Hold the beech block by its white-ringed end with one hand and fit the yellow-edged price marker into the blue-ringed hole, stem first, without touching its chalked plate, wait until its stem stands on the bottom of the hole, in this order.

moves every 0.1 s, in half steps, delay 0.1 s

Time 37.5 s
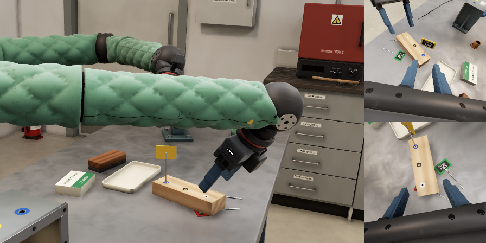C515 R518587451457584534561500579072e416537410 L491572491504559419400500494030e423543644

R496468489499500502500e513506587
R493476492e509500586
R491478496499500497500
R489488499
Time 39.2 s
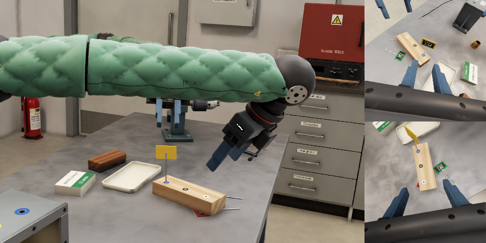C515 R521578449457584533561500579072e416530418 L492572491504559419400499495030e423543643

done
